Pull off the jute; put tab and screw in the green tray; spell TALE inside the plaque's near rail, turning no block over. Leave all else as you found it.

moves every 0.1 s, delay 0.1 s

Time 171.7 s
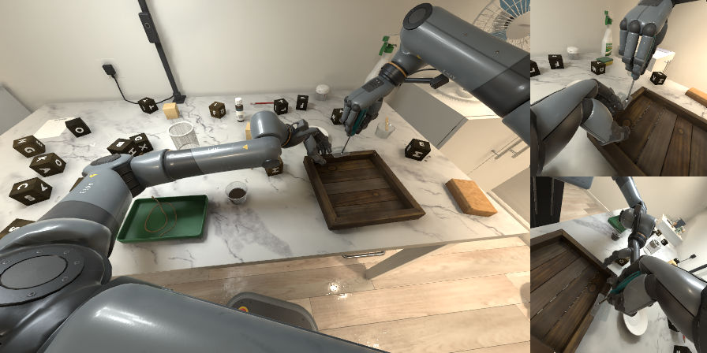C550 R565579365500600501405501468001t525536622i525562626m506545619r486543556e596539291 L546597354567568470457503410034t517478624i526428625m506428624r485428621e419578316 E513550

hold
hold
R499504502
R500504502499502501500
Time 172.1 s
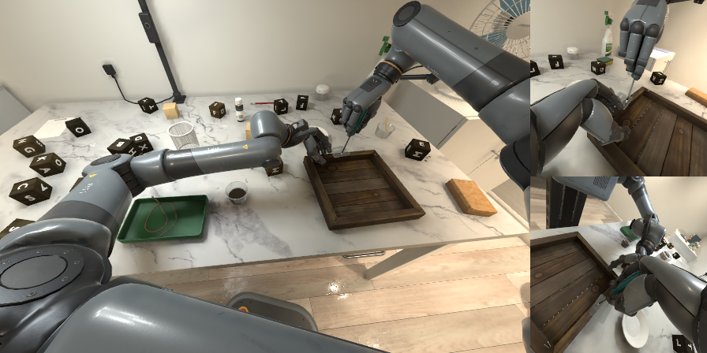C550 R565579365501600501408501461001t525536622i525562626m506545619r486543556e594539292 L546597354567569470457503410034t517478624i526428625m506428624r485428621e419578316 E513550

R504503503499509501500
R506502503499520502500e519498486
R505502502500536501500e535495471
R503503500500549500500e543491459 Lr500496501
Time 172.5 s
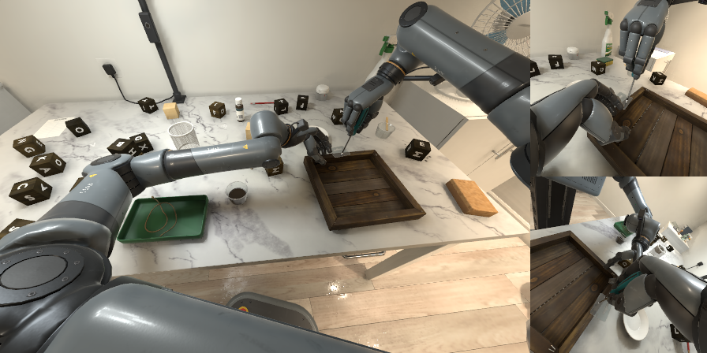C550 R567579365500600499402500482001t525536622i525562626m506545619r486543556e603538285 L547596353567568470457503410034t517478624i526428625m506428624r485428621e419578315 E513550

R501503498500554500500
R500503499500554501500
R499503500501550501500e520480462
R499503500501547500500
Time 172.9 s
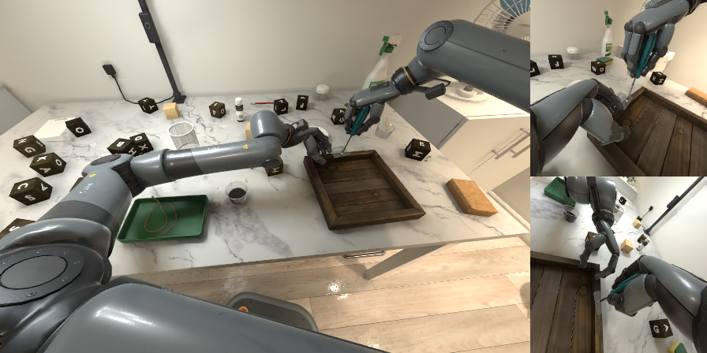C550 R567579364500600499418501557001t524536622i525562626m506545619r486543556e616531268 L546597354567568470457503410034t517478624i526428625m506428624r485428621e419578316 E513550

R499503500500545500500e505479478
R499503501500544500500
R499503501500545500500
R498503501500547499500t497515495m500500499
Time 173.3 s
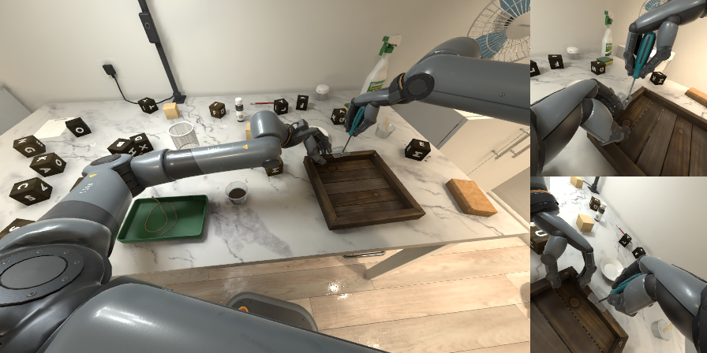C550 R566579364500600499471501596001t524536622i525562626m506545619r486543556e616525262 L546597354567568470457503410034t517478624i526428625m506428624r485428621e419578316 E513550

R498503502500550499500
R498503503500553499500e482492524
R499503503500554499500
R499502503500555498500e468491536
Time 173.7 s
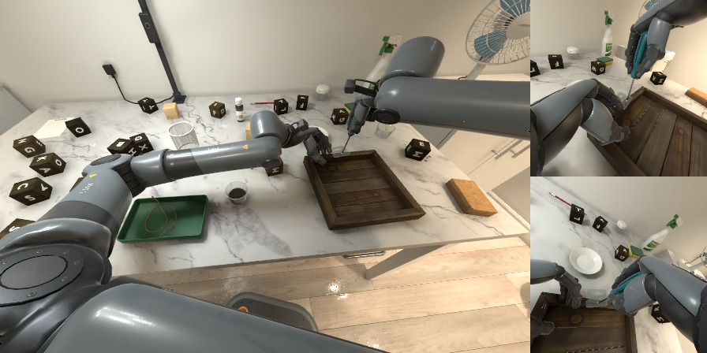C550 R565579364498600499544502590001t524536622i525562626m506546619r486543556e610522271 L546596354567568470457503410034t517478624i526428625m506428624r485428621e419578316 E513550

R500502504500556498500e462490537
R500502504500555498500e457492536
R500501504499552498500e458499533
R501501504499543498500e466503526
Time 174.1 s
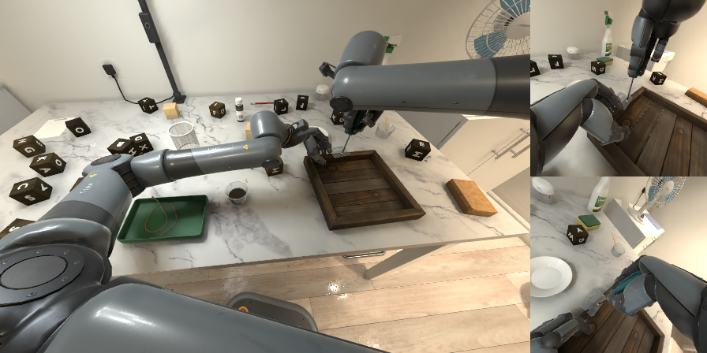C550 R565579365498600500596502529001t524536622i525562626m506546619r486543556e593519285 L547596353567568470457503410034t517478624i526428625m506428624r485427621e419578316 E513550

R501501503500530498500e474500517
R501501502500516498500
hold
hold
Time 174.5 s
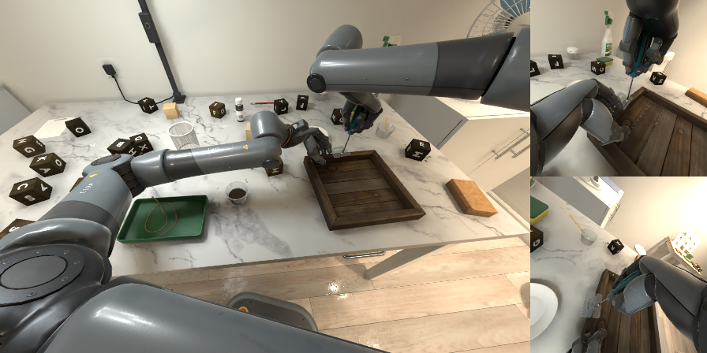C550 R564579365499600500600501492001t524536622i525562626m506546618r486543556e586519290 L547597353567568470457503410034t517478624i526428625m506428624r485428621e419578316 E513550

R501502501500498499500
R497504499500492499500
R494505498500482498500
R496505499500467499500
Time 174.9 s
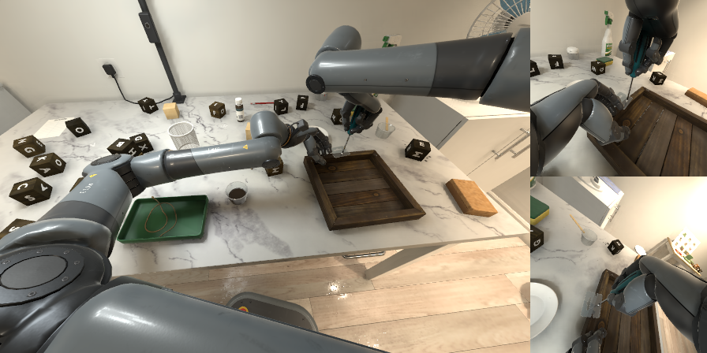C550 R564579365500600500600500501001t524536622i525562626m506546618r486543556e589519288 L547597353567568470457503410034t517478624i526428625m506428624r485428621e419578315 E513550

R499505499499454500500
R501505498499448501500
R501505499499447501500
R501506499498448501500
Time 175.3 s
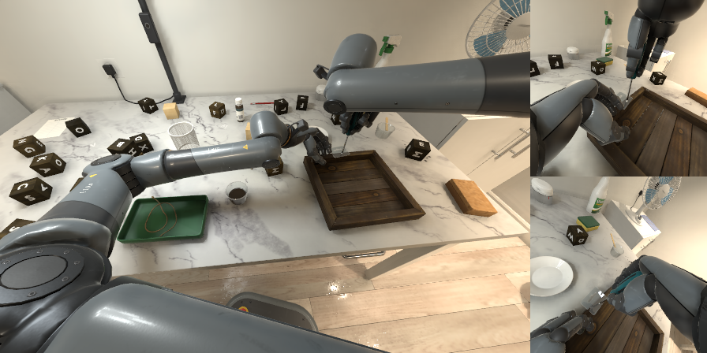C550 R563579364501600501577499563001t524536622i525562626m506546618r486543556e604519276 L546597354567568470457503410034t517478624i526428625m506428624r485428621e419578316 E513550

R501506500498448501500
R502506500499447501500
R503506500499447501500
R504506501499448501500
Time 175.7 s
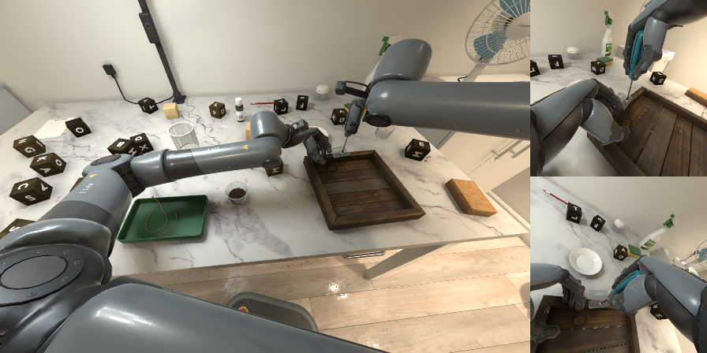C550 R563579363501600500510500599001t524536622i525562626m506545618r486543556e615524264 L546597354567568470457503410034t517478624i526428625m506428624r485427621e419578316 E513550

R504505502499448501500 Lr500497502
R503505503499448501500
R502505504499448501500
R502505504499447501500
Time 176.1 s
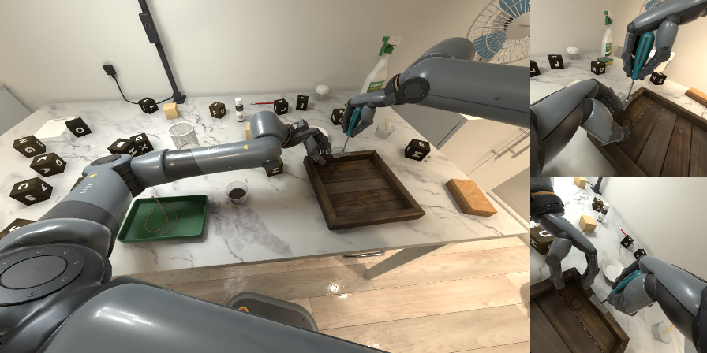C550 R564579363502600500446501584001t524536622i525562626m506545618r486543556e617527264 L546597354567568470457503410034t517478624i526428625m506428624r485427621e419578316 E513550

R501505504499447501500
R500505504499447501500 Lr500497501
R499505505499448501500t498515494i498482493m500501501 Lr500497501
R499504505499451501500
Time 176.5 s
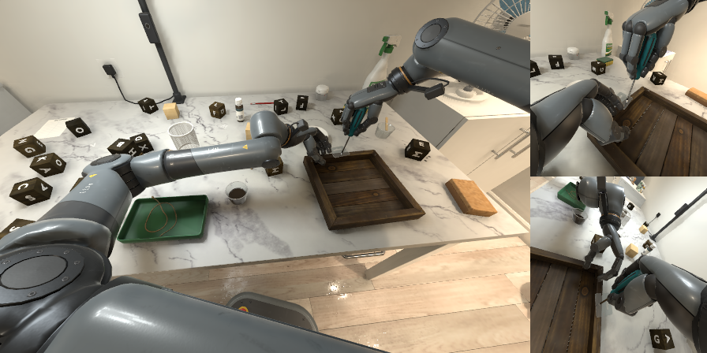C550 R565579364502600500401502513001t524536622i525562626m506545618r486543556e606537282 L546597354567569471457503410034t517478624i526428625m506428624r485428621e419578316 E513550

R498504504499460501500
R498504503499472501500
R498504503500486501500
hold
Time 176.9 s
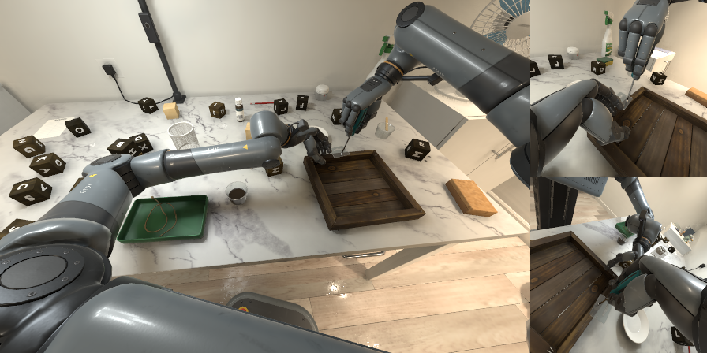C550 R565579365501600500407501463001t525536622i525561626m506545618r486543556e595540292 L546597354567569470457503410034t517478624i526428625m506428624r485428621e419578316 E513550

R499504502
hold
R500504503500503501500t497513496i498485495m500503502
R504503503500510502500t497511497
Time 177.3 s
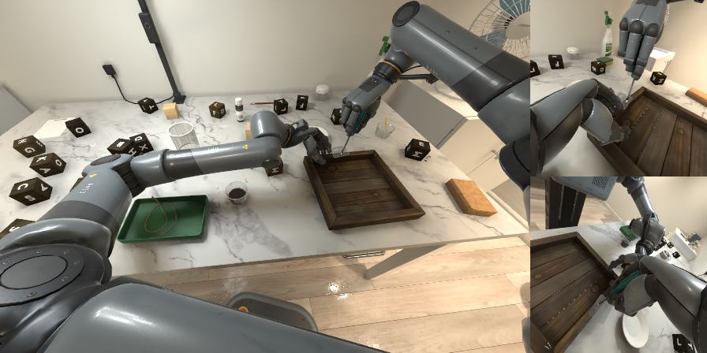C550 R565579365502600500407501462001t525536622i525562626m506545618r486543556e595539292 L546597354567569470457503410034t517478624i526428625m506428624r485428621e419578316 E513550

R507502503500521502500t497510497i499486495m500504502e522498483
R506502502500537502500t497509497e536494469
R503503500500550501500t497508497i498486495e543491458
R501503499500555501500
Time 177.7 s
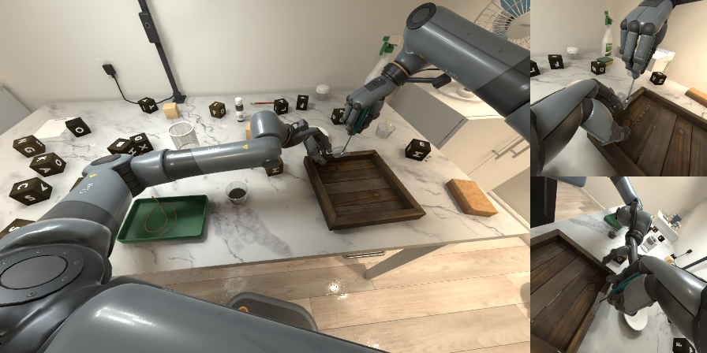C550 R567579365500600500400500503002t524536622i525562626m506546619r486543556e608537280 L546597353567568470457503410034t517478624i526428625m506428624r485428621e419578315 E513550

R499503499500553501500t498507498i498487496m500504502
R499503500500550500500e518479463
R499503500501547500500
R499503500501545500500e505480479
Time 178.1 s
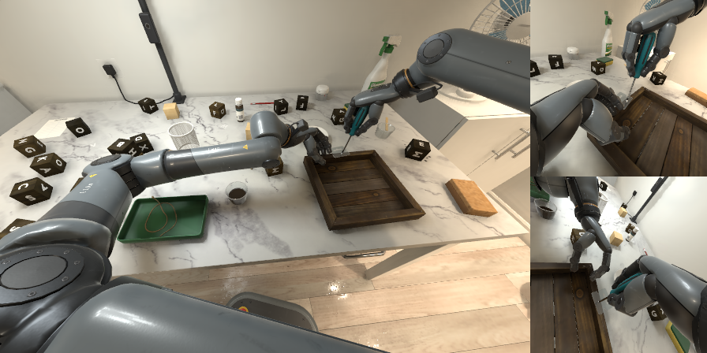C550 R567579364500600499431501572003t524536622i525563626m506547619r486543556e617529265 L546596354567568470457503410034t517478624i526428625m506428624r485428621e419578316 E513550

R499503501500544500500
R498503501500544500500
R498503501500547499500
R498503502500550499500
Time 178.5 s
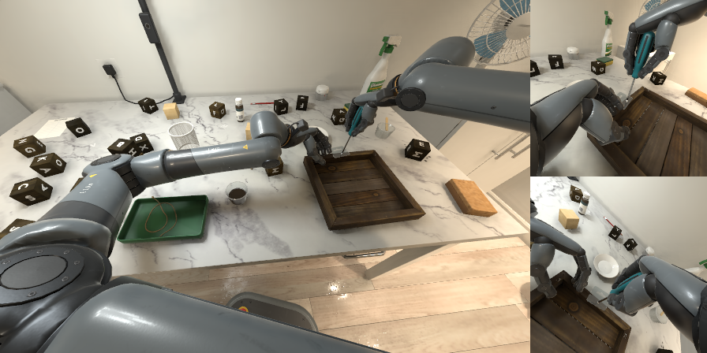C550 R566579364499600499490501599003t524536622i525563626m506547619r486543556e616524263 L546597354567568470457503410034t517478624i526428625m506428624r485428621e419578316 E513550

R498503503501553499500e481491525
R498503503500554499500
R499502504500554498500
R500502504500555498500e461491537 Lr500497501
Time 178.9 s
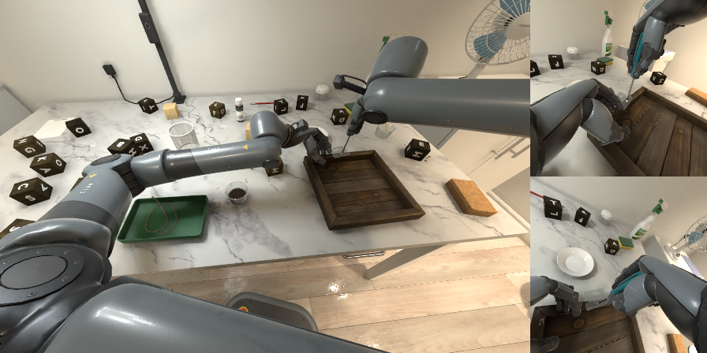C550 R565579364498600499563502577003t524535622i525562626m506547619r486543556e606521275 L546597354567569470457503410034t517478624i526428625m506428624r485428621e419578316 E513550

R500501504500555498500e457491535
R500501504500551498500e459498532
R500501504500541498500e467502524
R501501503500529498500e474500516
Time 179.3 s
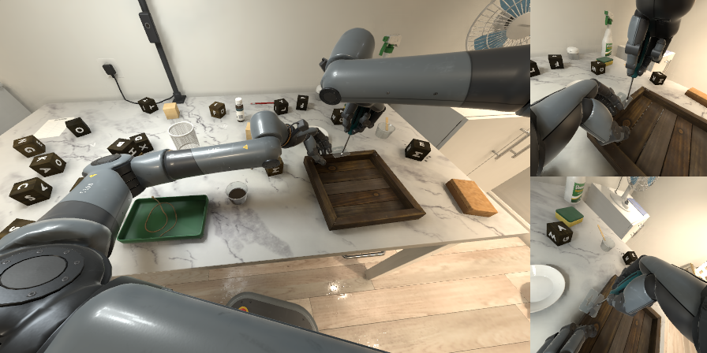C550 R565579365498600500599502511003t524535622i525562626m506546619r486543556e590520288 L547597353567568470457503410034t517478624i526428625m506428624r485428621e419578315 E513550

R501501502500514499500
R501501502500504499500
hold
Rt498506499i499488496m500505503
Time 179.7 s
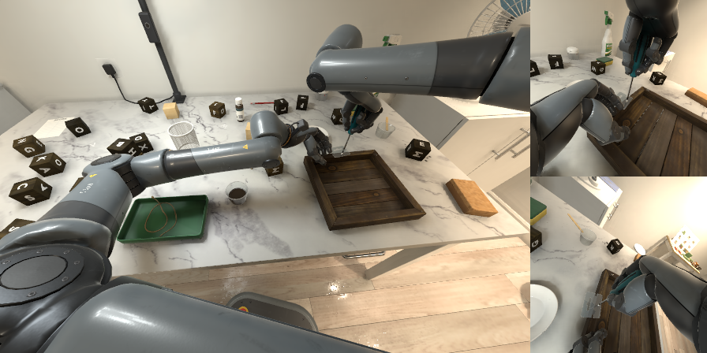C550 R564579365499600500600501493003t524535622i525562626m506546619r486543556e586519290 L546597353567568470457503410034t517478624i526428625m506428624r485428621e419578316 E513550

R500502501500498499500t498507498m500504503
R496503499500491499500m500504502
R494505498500480499500
R496505499500465499500
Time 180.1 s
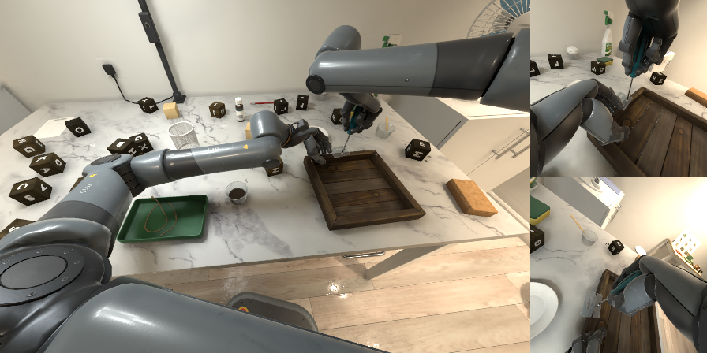C550 R563579365500600500600500502003t524535623i525562626m506546619r486543556e589519288 L547597353567568470457503410034t517478624i526428625m506428624r485428621e419578315 E513550

R499504499499454500500
R501504498498449501500
R501505499499448501500
R501505499499448501500
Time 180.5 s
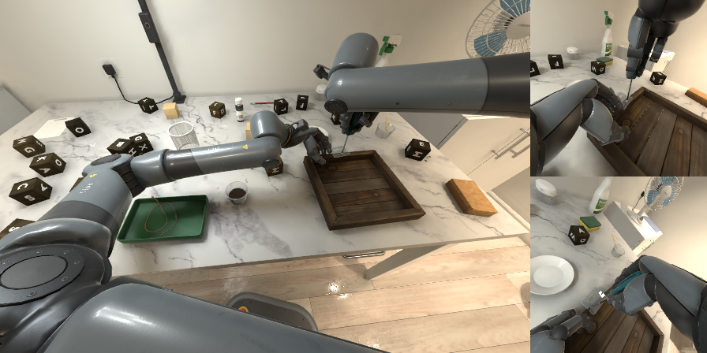C550 R563579364501600500576500565003t524535622i525562626m506546619r486543556e604519276 L546597354567568470457503410034t517478624i526428625m506428624r485428621e419578316 E513550

R502505499499448501500
R502504500499447501500
R502505501499447501500 Lr500497502
R503505502499447501500
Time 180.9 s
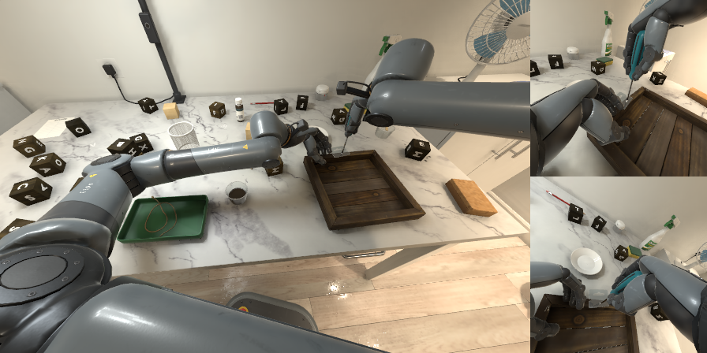C550 R563579363501600500519500598002t524535622i525562626m506546618r486543556e613523266 L546597354567568470457503410034t517478624i526428625m506428624r485428621e419578316 E513550

R504504502499448501500
R504504503499448501500
R502504504499448501500
R501504504499448502500
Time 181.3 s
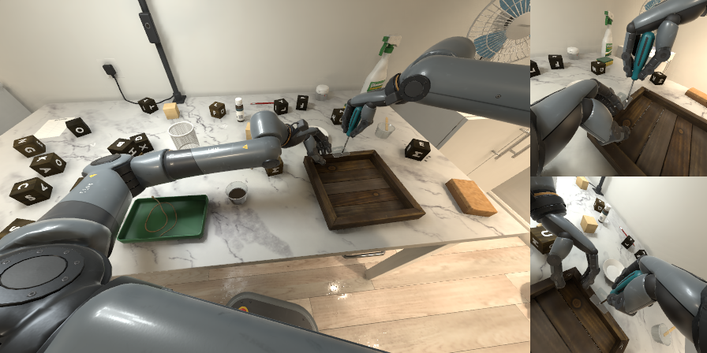C550 R565579364502600500437501577002t525535622i525562626m506546618r486543556e616529266 L546597354567569470457503410034t517478624i526428625m506428624r485428621e419578316 E513550

R501504504499447502500
R500504504499447501500
R499503504499447501500
R498503504499452501500
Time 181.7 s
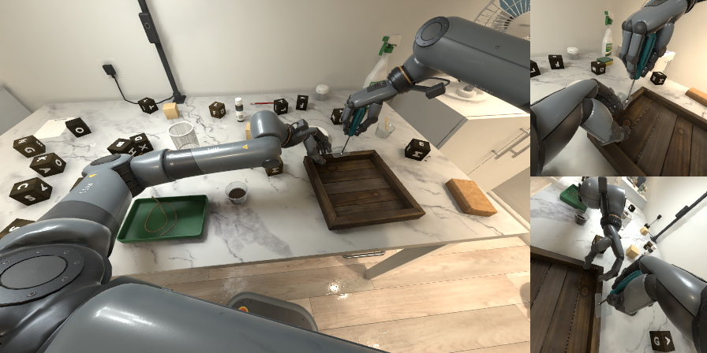C550 R565579364502600500401502510003t524535622i525562626m506546619r486543556e605538283 L546597354566569471457503410034t517478624i526428625m506428624r485428621e419578316 E513550

R498504504499462501500 Lr500496501
R498504503499474501500
R498504502500488501500
hold
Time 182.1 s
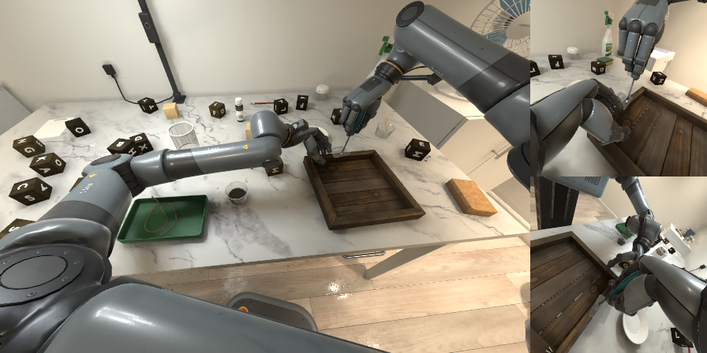C550 R565579365501600500407501464003t524535622i525562626m506546619r486543556e595540291 L546597354567569470457503410034t517478624i526428625m506428624r485428621e419578316 E513550

hold
hold
R503502503499507501500t499511496i499487495m500503502
R508501504499517502500t499513496i499486495m500502502
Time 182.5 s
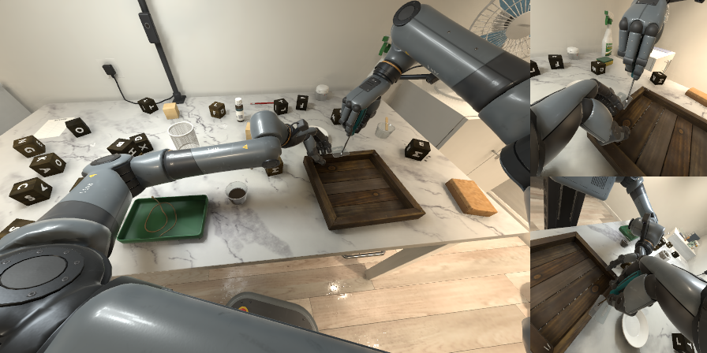C550 R565579365501600500407501463003t524535622i525562626m506546619r486543556e596540291 L546597354567569470457503410034t517478624i526428625m506428624r485428621e419578316 E513550

R507502502500533501500t499514495i498483494m500500501e533495473
R503502500500547500500t499512496i498484495e543490458
R501502498500553500500t499510497i498485495m500502501
R500502499501553501500t499512496i498484495m500501501
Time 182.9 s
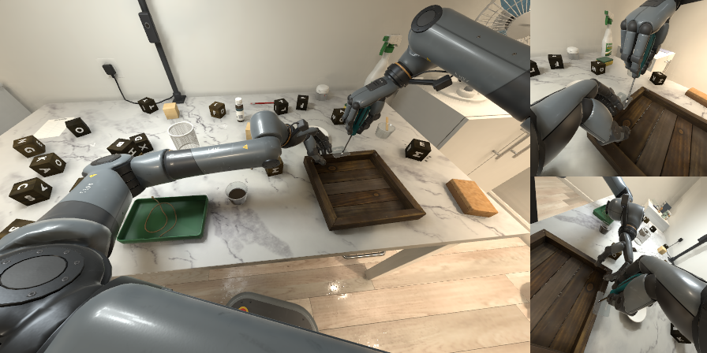C550 R567579365501600499402501518002t525535622i525562626m506546619r486543556e610536277 L546597354567568470457503410034t517478624i526428625m506428624r485428621e419578316 E513550

R499503500501551501500t499514495i498483494e522481461
R499503500500548500500m500500501e511475470
R499503500500545500500
R499503501501544500500
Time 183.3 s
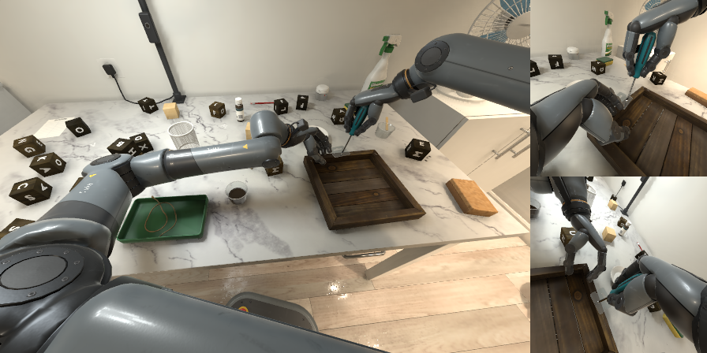C550 R567578364500600499440501580002t524535622i525561626m506546620r486543556e617527263 L546597354567568470457503410034t517478624i526428625m506428624r485427621e419578316 E513550

R499503501500544499500
R498503501500546499500
R498503502500548499500e490491512
R498503502500552499500
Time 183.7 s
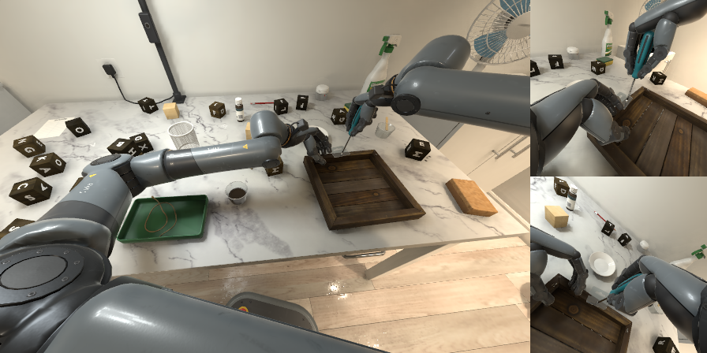C550 R566578364499600499502501600002t524535622i525561626m506546620r486543556e615524264 L546597354567568470457503410034t517478624i526428625m506428624r485428621e419578316 E513550

R499502503500554498500
R499502504500554498500e470492535
R499502504500555498500e463490537
R500501504500555498500e458491536
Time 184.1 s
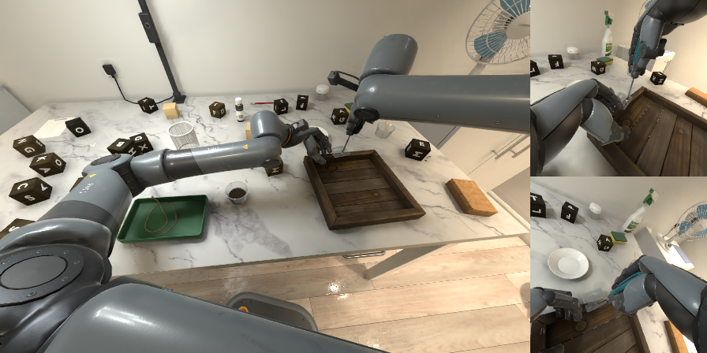C550 R565579364498600500573502568002t524535623i525561626m506546620r486543556e603520278 L546597354567568470457503410034t517478624i526428625m506428624r485428621e419578316 E513550

R500501504499553498500e457497534
R500501503499544498500e463500527
R500501503499533498500e469497518
R501500502500519498500
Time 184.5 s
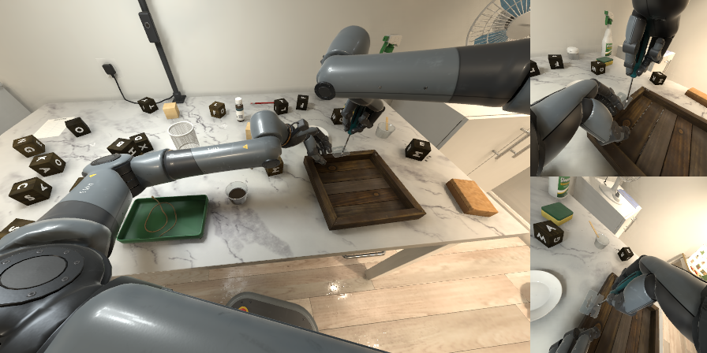C550 R565579365498600500600502504002t525535623i525561626m506545619r486543556e588519289 L547597353567568470457503410034t517478624i526428625m506428624r485428621e419578315 E513550

hold
Rt498512496i499486495
Rt498509497i499487496m500503501
R500501502500499500500
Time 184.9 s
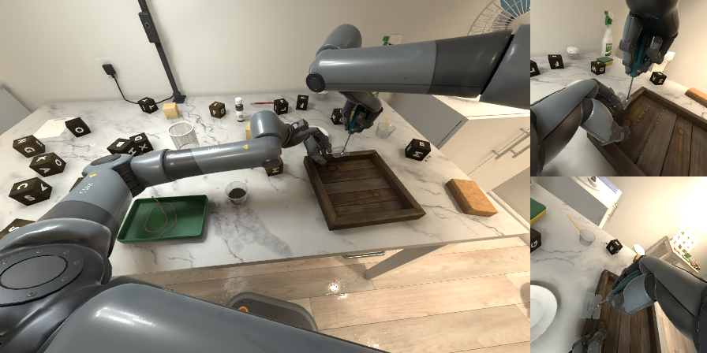C550 R565579365499600500600501493002t525535623i525561626m506545619r486543556e586519290 L546597353567568470457503410034t517478624i526428625m506428624r485428621e419578316 E513550

R496503500500493500500
R493505499500484499500
R495505498499470500500 Lr500496502
R498505498499456501500t498511497i498485495m500501501
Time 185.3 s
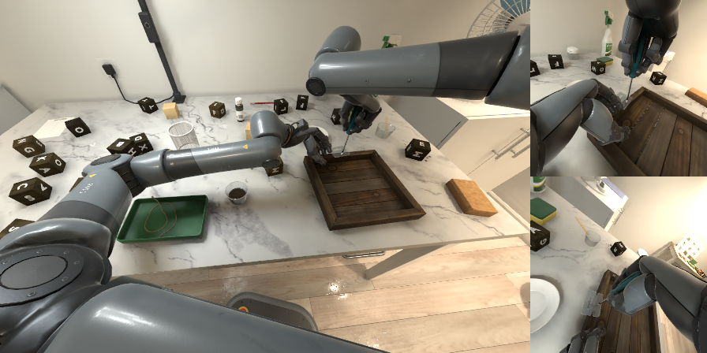C550 R563579365500600500600500504002t525535622i525562626m506546619r486543556e588518288 L546597353567568470457503410034t517478624i526428625m506428624r485428621e419578315 E513550

R501505499499449501500t498514495i498484494
R501504499499448501500m500500501
R501505499499448501500
R501505499499448501500
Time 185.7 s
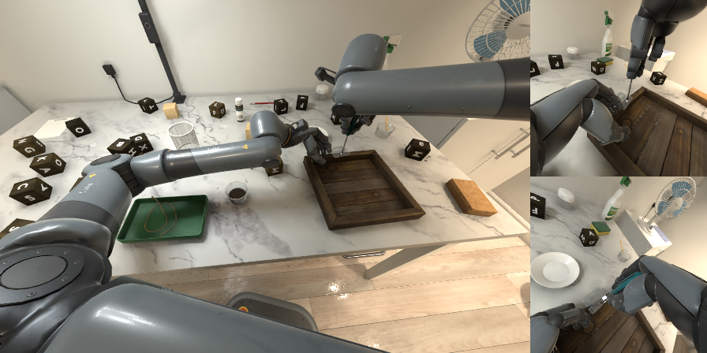C550 R563579364500600500573500568002t525535623i525561626m506545619r486543556e603518277 L546597354567568470457503410034t517478624i526428625m506428624r485428621e419578316 E513550

R502505500499448502500
R503505501499447502500
R503505501499448502500
R503505501499448501500
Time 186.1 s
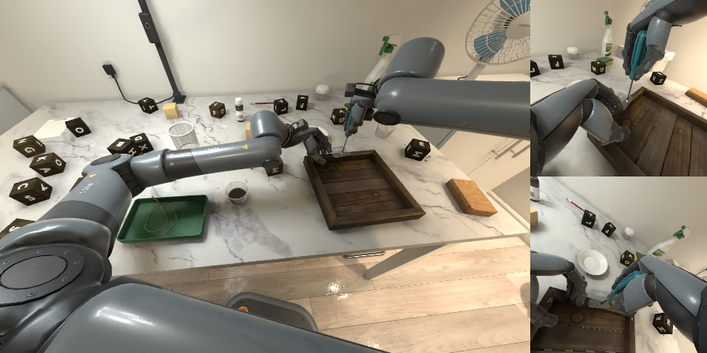C550 R563579364501600500504500600001t525535622i525561626m506545619r486543556e614523265 L546597354567569470457503410034t517478624i526428625m506428624r485428621e419578316 E513550

R503504502499448501500
R503504503499448502500
R502504504499448502500
R501504504499447501500
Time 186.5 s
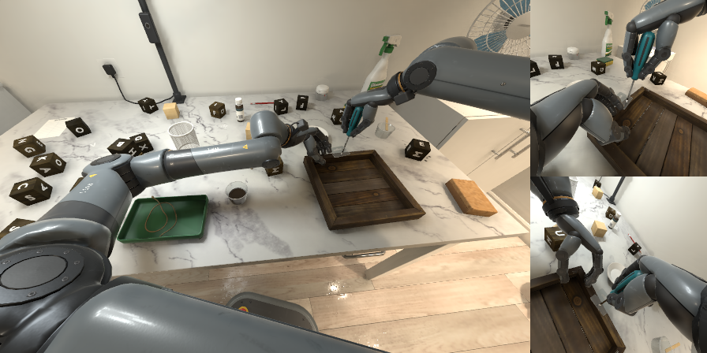C550 R565579364501600500427501568001t525535622i525561626m506545619r486543556e615530268 L546597354567569470457503410034t517478624i526428625m506428624r485428621e419578316 E513550

R500504504499447501500
R500504504499448502500 Lr500496501
R499504504499450501500
R498504504499458501500
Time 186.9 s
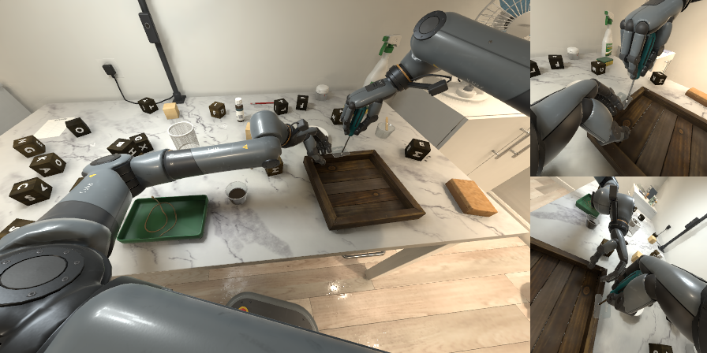C550 R565579364501600500400501506001t525535622i525561626m506545619r486543556e607537281 L546597354567569470457503410034t517478624i526428625m506428624r485428621e419578316 E513550

R498504503499470501500
R499504502499484501500
hold
R499504502
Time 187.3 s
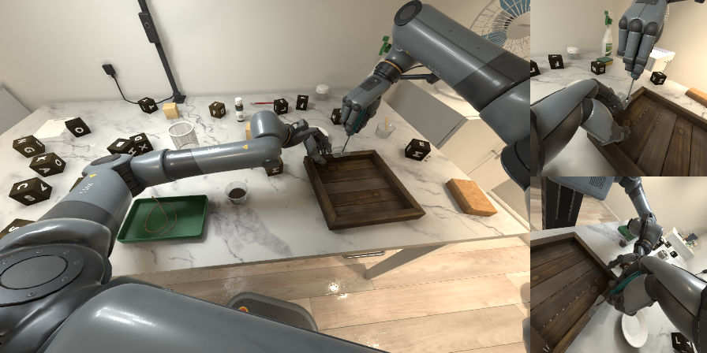C550 R565579365500600500408500461001t525535622i525561626m506545619r486543556e594539292 L546597354567569470457503410034t517478624i526428625m506428624r485428621e419578316 E513550

hold
R500504502500501501500
R505503502500508501500
R508502503500519501500e520497486
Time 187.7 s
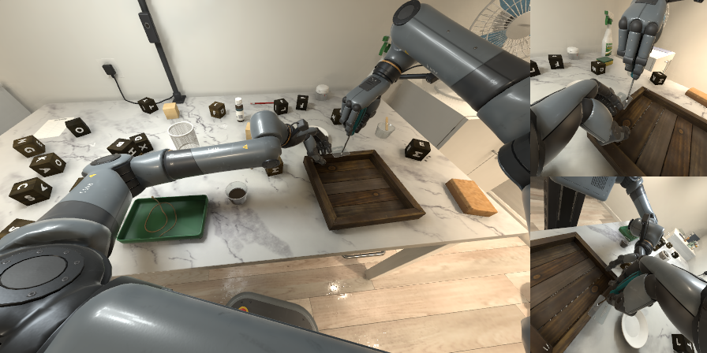C550 R565579365501600500406501466001t525535622i525561626m506545619r486543556e596540291 L547597353567568470457503410034t517478624i526428625m506428624r485428621e419578316 E513550

R507502502500535501500e535496471
R503502500500548501500e543492459
R502503498500553500500
R500503498500554500500
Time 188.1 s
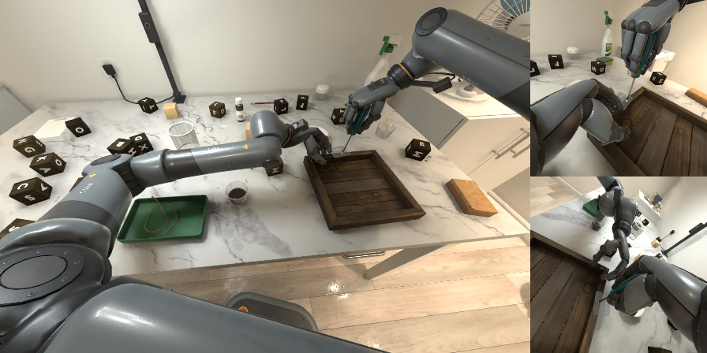C550 R567579365501600500404501529002t524535622i525561626m506545620r486543556e611536276 L546597354567568470457503410034t517478624i526428625m506428624r485428621e419578316 E513550

R499503499500551501500e521481462
R499503500501547501500e511476470
R500503501501545500500t498514495m500500499
R499503500500544500500
